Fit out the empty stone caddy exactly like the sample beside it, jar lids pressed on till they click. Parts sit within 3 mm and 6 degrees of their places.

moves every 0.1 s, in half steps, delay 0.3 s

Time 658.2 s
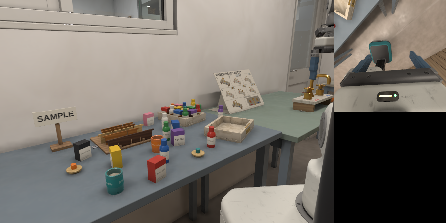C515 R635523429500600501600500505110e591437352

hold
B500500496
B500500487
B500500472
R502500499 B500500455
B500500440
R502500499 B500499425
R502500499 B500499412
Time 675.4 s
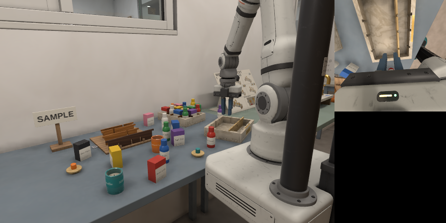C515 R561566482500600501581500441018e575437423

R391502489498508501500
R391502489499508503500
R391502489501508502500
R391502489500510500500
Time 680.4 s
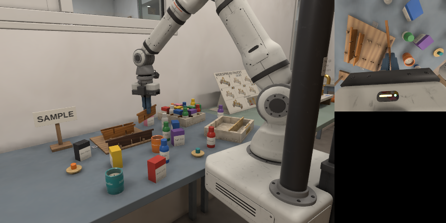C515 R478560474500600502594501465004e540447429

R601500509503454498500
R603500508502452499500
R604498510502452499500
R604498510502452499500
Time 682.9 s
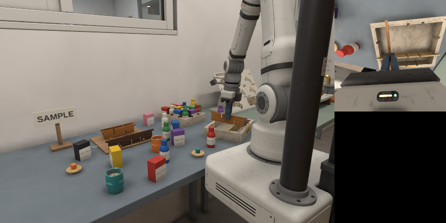C515 R565571481494600504556500583004e576438425

R500510500
R502510499
R505508497
R505508497
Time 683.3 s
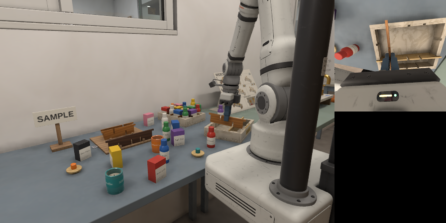C515 R564574481494600504556500583004e575438428

R503510498498500497500
R502510499496500493500
R500512500496500493500
R500512500497500495500
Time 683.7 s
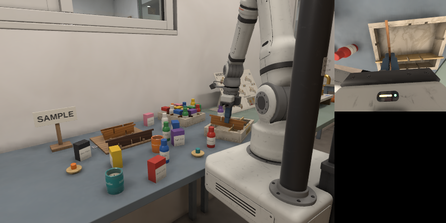C515 R565575481494600505556500583004e575439429

R498512501497500495500
R498510501
R500510500499500498500
R500510500
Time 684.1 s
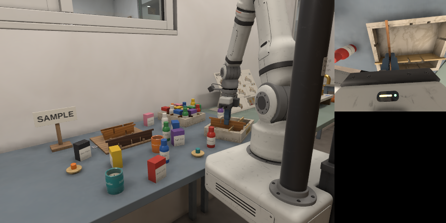C515 R565578481498600502556499583004e574440433

R500510500
R500510500
R500512500
R500512500
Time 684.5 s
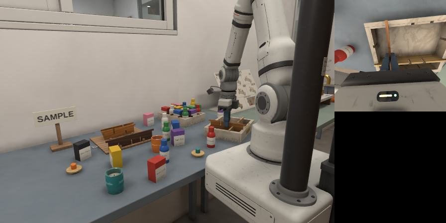C515 R565581481500600501556499583004e573441437

R500510500
R500510500500500500511
hold
R500502500
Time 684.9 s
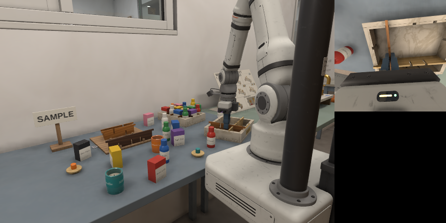C515 R565583481500600501556499583004e572443439

hold
hold
hold
R500480500
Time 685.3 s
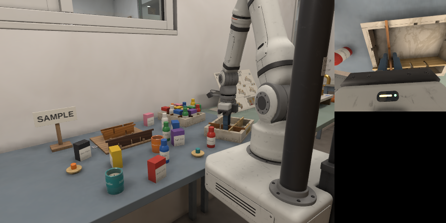C515 R565584481500600501556499583015e572443440

R497456499500500500503
R486432499500496500500
R471420501500492500500
R441434503500484500500
R415458502500474500500
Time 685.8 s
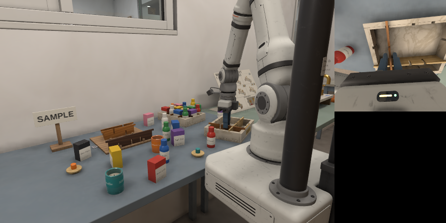C515 R564580481500600501556499583017e573441435

R401480506498470501500
R396494506498468501500
R395500505500468500500
R394502503501468502500
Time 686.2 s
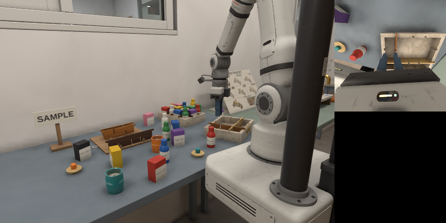C515 R550565482500600501543499590018e570438424

R394502503499468503500
R395502505498468501500
R395502505500470500500
R394502503501468502500
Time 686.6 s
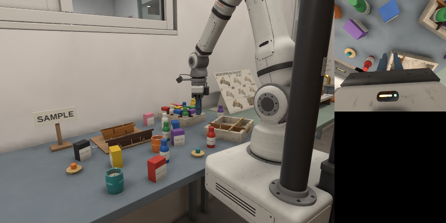C515 R530565483500600501523499597018e563440427

R395502505499468503500
R395502505498468501500
R395504505500468500500
R395502505501470502500
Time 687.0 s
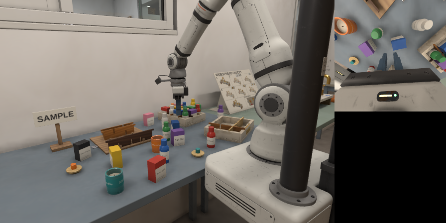C515 R507565484500600501500499600018e552444432

R395500505499470503500
R397500504498468501500
R397502504500468500500
R395502505501470502500
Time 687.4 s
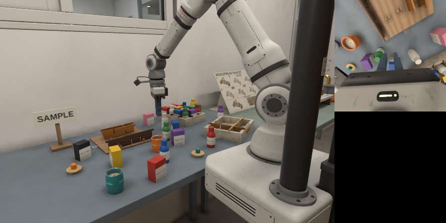C515 R482565485500600501474499596018e536452437

R397500504501470502500
R399502503501472502500
R410514503501480502500
R429528503498488501500
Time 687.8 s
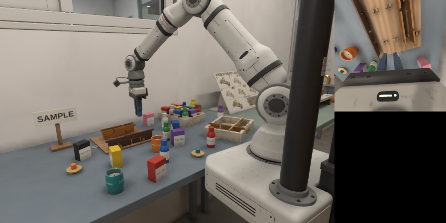C515 R462565486500600500454500589018e526459439

R462532502
R487530501
R500516500
hold
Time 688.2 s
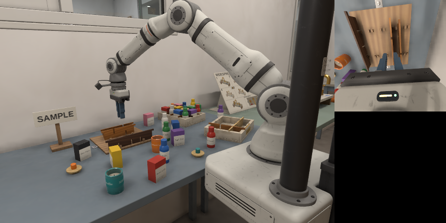C515 R441569487500600500440500580018e512473442

hold
hold
hold
R500516500
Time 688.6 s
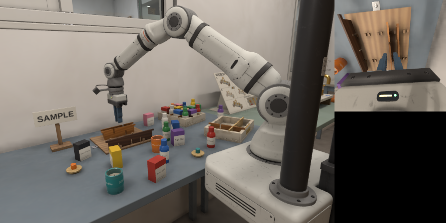C515 R441572487500600500440500580018e512474442

R500534500
R500542500
R502540499
R502534499
R500526500503500501482
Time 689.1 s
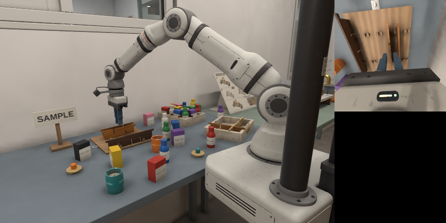C515 R441576487500600500440500580018e511476443

R498514501
R500504500500500500500
hold
R500500500
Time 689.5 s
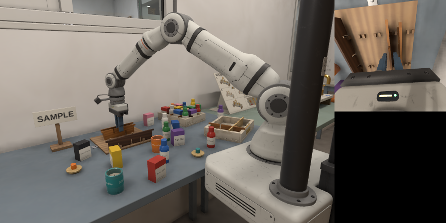C515 R440584487499600501440499580018e509479444

hold
hold
hold
hold
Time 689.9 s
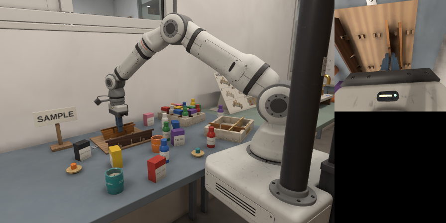C515 R440584487500600501440499580004e509479444

R502480499
R502454499
R514428501500504500500
R531416500500510500500
R553418503498518501500
R574432502498524501500
